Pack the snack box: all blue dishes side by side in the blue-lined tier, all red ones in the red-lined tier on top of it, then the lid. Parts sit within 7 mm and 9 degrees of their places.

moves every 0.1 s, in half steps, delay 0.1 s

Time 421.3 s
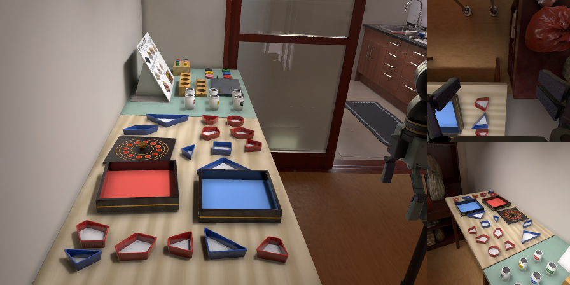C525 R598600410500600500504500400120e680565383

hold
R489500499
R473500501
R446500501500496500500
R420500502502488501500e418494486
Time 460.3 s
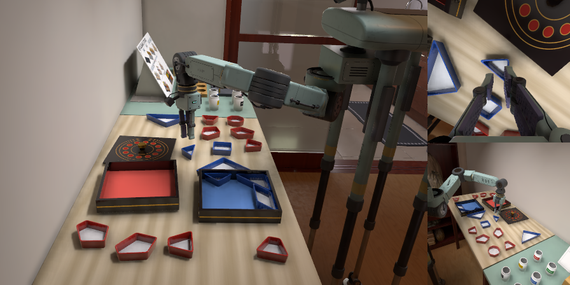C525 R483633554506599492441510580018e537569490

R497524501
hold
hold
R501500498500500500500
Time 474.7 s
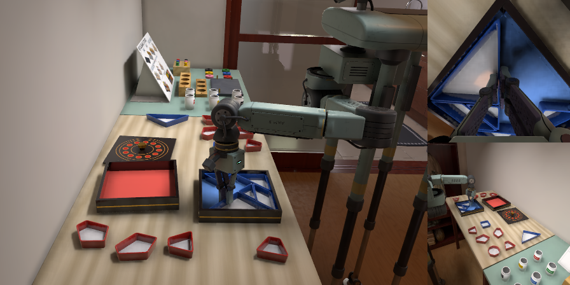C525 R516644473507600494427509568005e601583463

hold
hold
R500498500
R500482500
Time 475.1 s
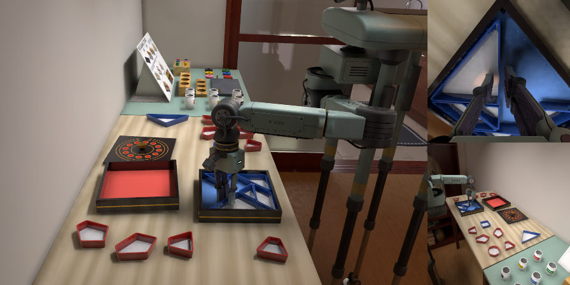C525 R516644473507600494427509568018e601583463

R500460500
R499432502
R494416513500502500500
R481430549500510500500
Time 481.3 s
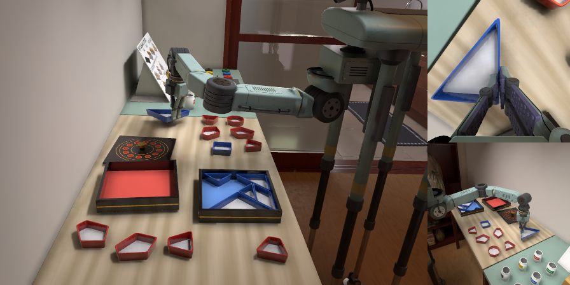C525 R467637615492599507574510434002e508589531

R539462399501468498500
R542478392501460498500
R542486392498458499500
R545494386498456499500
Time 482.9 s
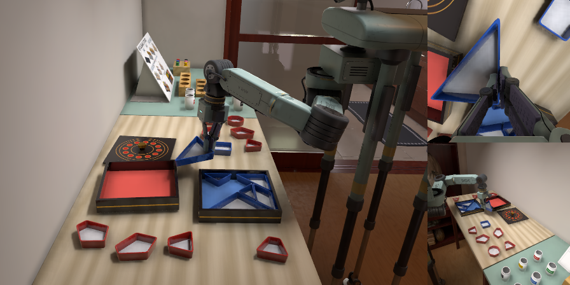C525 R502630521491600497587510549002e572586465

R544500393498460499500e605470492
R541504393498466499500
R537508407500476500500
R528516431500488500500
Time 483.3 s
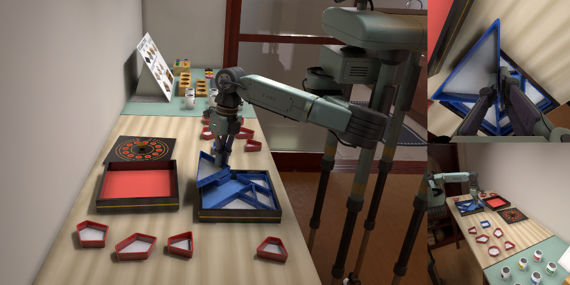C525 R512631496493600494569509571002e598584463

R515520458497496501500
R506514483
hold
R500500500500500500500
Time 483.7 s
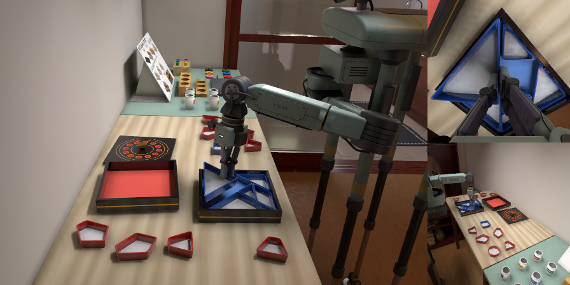C525 R514634490493599493568510573002e602586462

hold
hold
R499504502
R499510502
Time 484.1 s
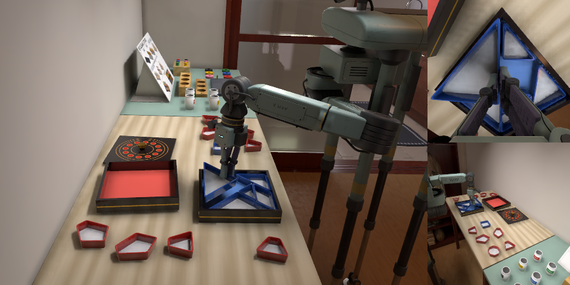C525 R514634490493600493568510573002e602586462

R499508502
hold
hold
R500500500
R500506500
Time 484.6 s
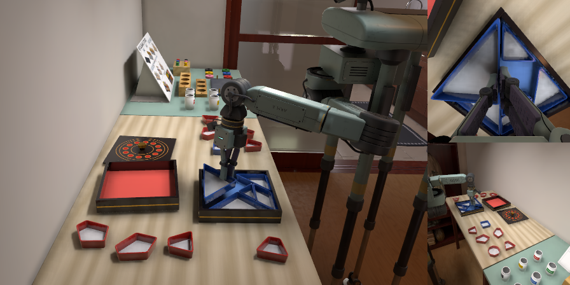C525 R514635491493600493568510573002e602587462

R500510500
R500510500
R500510500
R500510500
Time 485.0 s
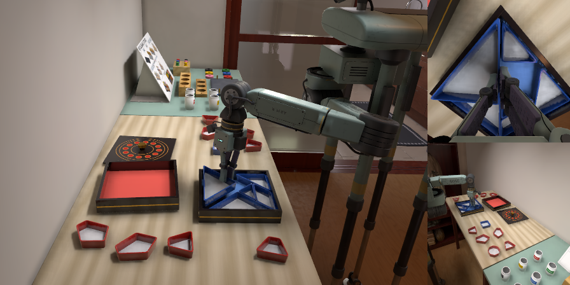C525 R514638491493600493568510573002e602588462

R500510500
R500508500
R500508500
R500510500
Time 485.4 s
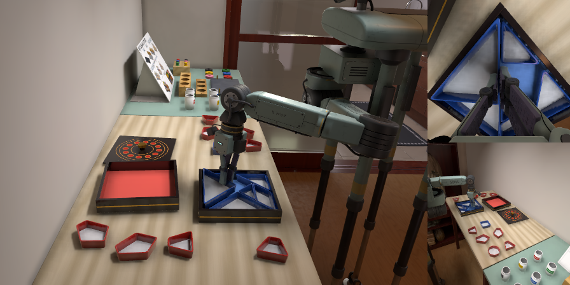C525 R514640491493600493568510573002e602589462

R502512501
R502510501
R500508500
R500510500
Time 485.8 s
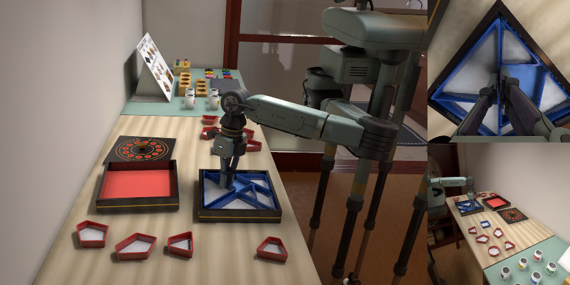C525 R514642491493600493568510573002e603590462

R500510500
R500510500
R500506500
hold
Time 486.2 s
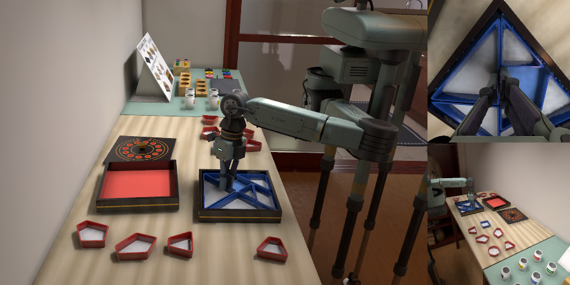C525 R514644491493599493568510573002e603591462

R500502500500502500500
hold
R500500500500500500500
hold
hold
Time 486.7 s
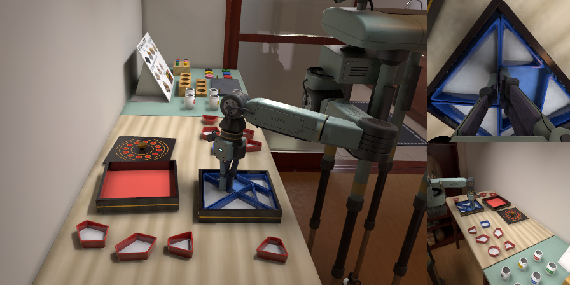C525 R514644491493599493568510572002e602591462

hold
hold
hold
R500500500500500500512
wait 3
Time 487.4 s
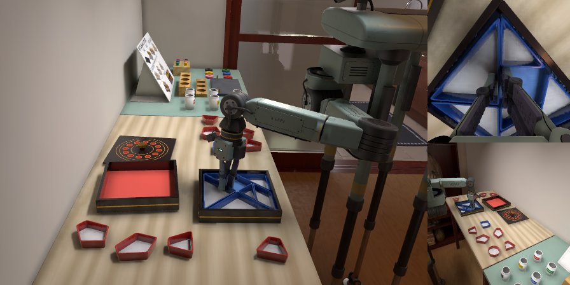C525 R514644491493599493568510572018e603591462

hold
R500486500
R500470500
R499444502
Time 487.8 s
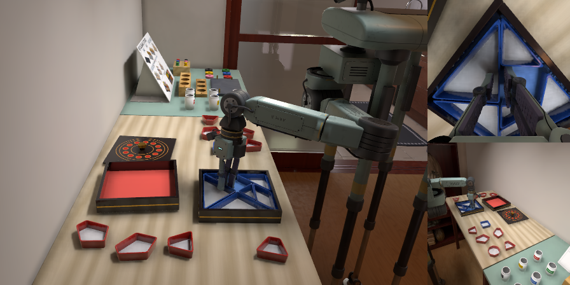C525 R514642491493600493568510572018e603590462

R499422506
R499430539501494498500
R500456580503486499505
R498482603504476497500
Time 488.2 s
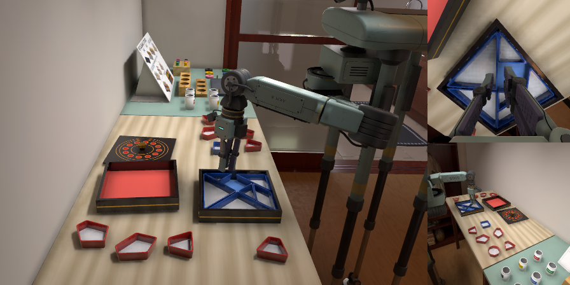C525 R514628497493600493566510575018e600583463

R499494610504468497500
R499500615504466495500
R498502612506466496500
R498502612507464499500
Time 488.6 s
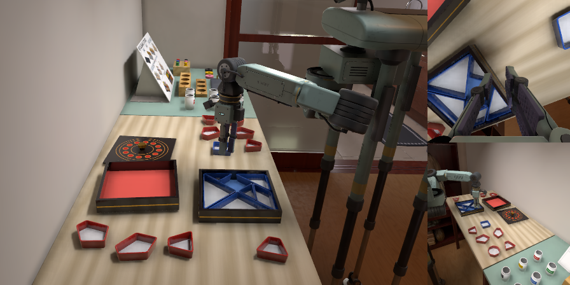C525 R514627523497600495545506589023e583572466

R500504613505464498500
R499508610505464498500e410482531
R499516610507464499500e405510528
R499530601507468499500e411514529
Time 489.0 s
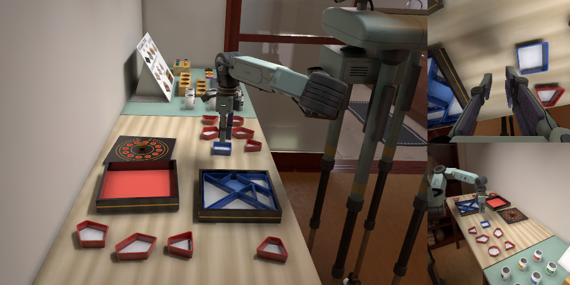C525 R514629547499600497519503598023e564568473

R499540586506474501500
R500542557504484500500
R500538529503492499500
R498524508
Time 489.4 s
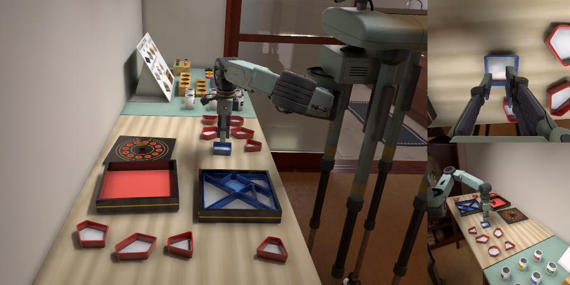C525 R514637560500600500505500600023e552569479

R499510502
hold
hold
R500508500
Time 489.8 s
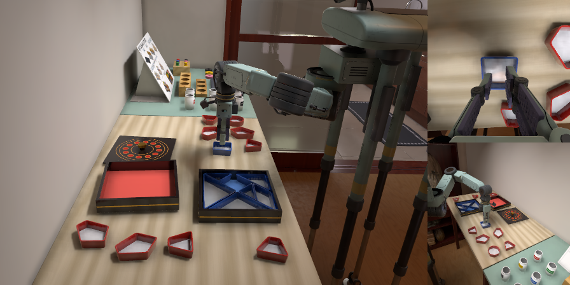C525 R514639561500600500505500600023e552569479

R500518500
R500524500
R500526500499500502500
R500524500
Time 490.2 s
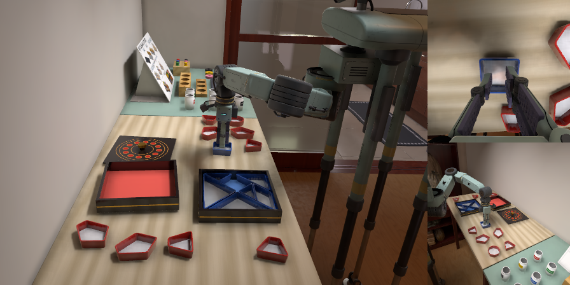C525 R514643561500600500505500600023e551571478

R498518499502500501523
hold
hold
R500500500
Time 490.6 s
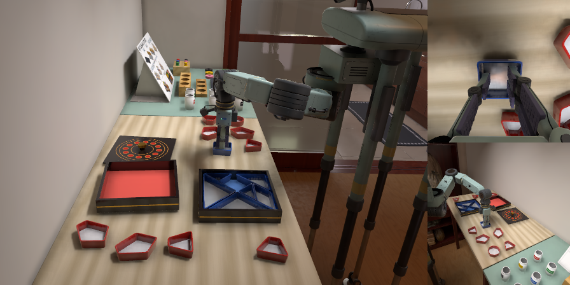C525 R514646560500600501505499600037e551572478

hold
hold
hold
hold
R501480498
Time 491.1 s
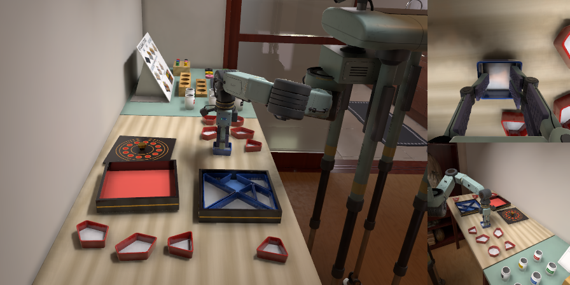C525 R514646560500600501505499600043e551572478

R502460490500502500500
R505446461498512499500
R510444427498522499500
R514454400500530500500
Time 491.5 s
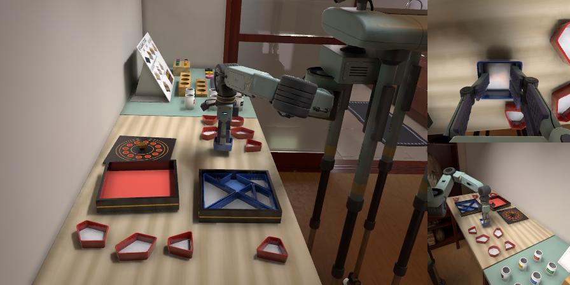C525 R515637555500600500511500599043e561570474

R516470386500538500500
R518484378498542499500
R517494380498540499500e601550468
R519500376498542499500e597554477
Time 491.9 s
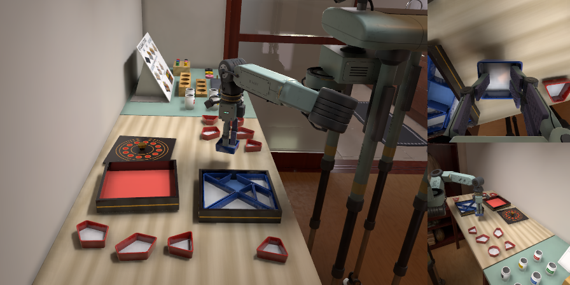C525 R518631530499600500538500593043e584579464

R518502373498542499500e593544486
R518502378498538499500e589506500
R516504390498532499500e575496505
R512510417498522499500
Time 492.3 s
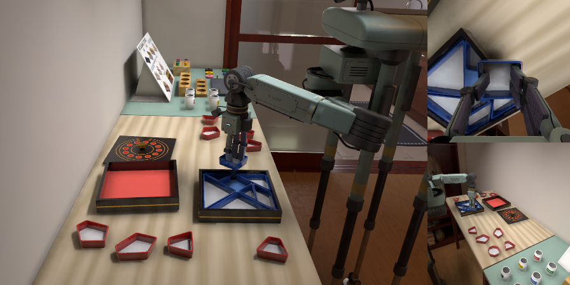C525 R522631504500600501563500578043e603584463

R507516448498510499500
R503514475
hold
hold
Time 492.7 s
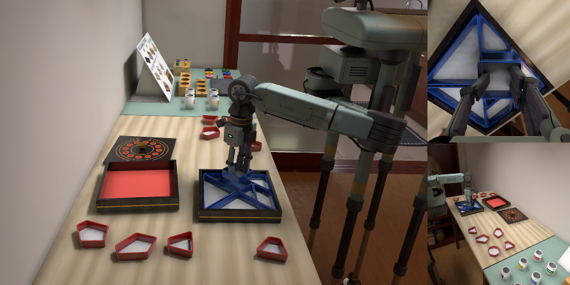C525 R523634494500600500568500573043e607586463

hold
R497504501
R497510501
R498520499
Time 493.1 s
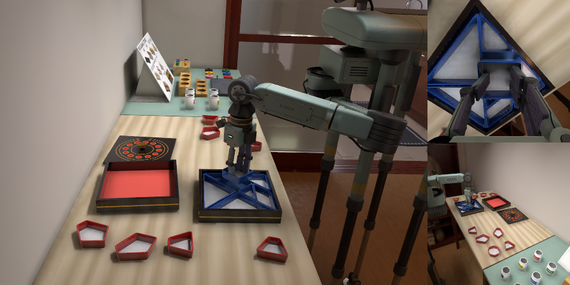C525 R523634495500600500568500573043e606586463

R500528500
R500532500
R500530500499502502500
R500526500
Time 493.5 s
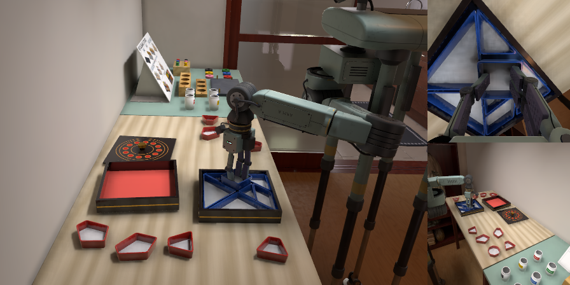C525 R523639494500600500568500573043e607589462

R500520500500500500500
R500510500
hold
R500500500
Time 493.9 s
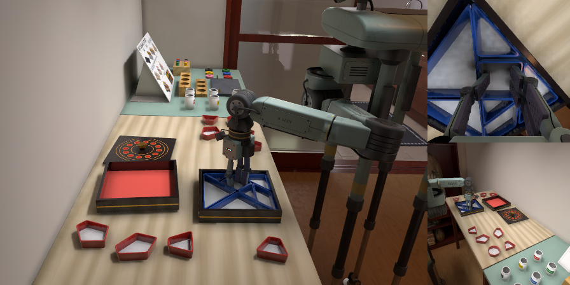C525 R523644494500600500569500573043e607591462

hold
R500500500500500500490
R500500500500500500490
R500500500500500500490
R500500500500500500483
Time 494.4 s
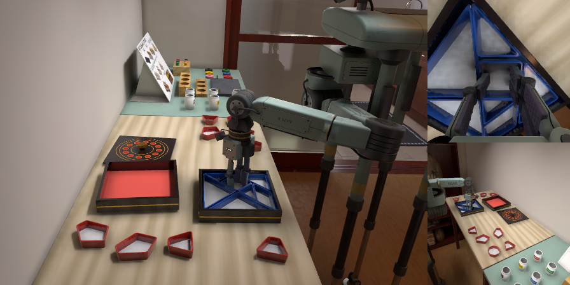C525 R523644494500600500569500573035e607591462

hold
hold
hold
hold
